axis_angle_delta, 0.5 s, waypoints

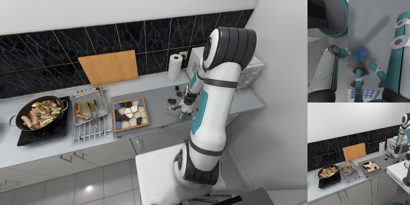R 422 -158 99, 0 0 -100, 67 -74 0, 56, tips 0 -35 147, 113 -37 129, 22 30 146, -21 29 146, -112 -37 129. Base. Camera 12 168 898, 57 -14 -81, -24 -97 0

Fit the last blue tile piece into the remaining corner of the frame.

position: 0.1 0.0 -1.9; rotation: 0.00 0.10 0.99 0.4; gripper: 1.9; thumb: 0.0 1.7 0.0; index: 0.0 0.0 0.0; middle: -1.2 -1.6 0.0; ring: 1.2 -1.6 0.0; little: 0.0 0.0 0.0
base: 0.0 0.0 0.0
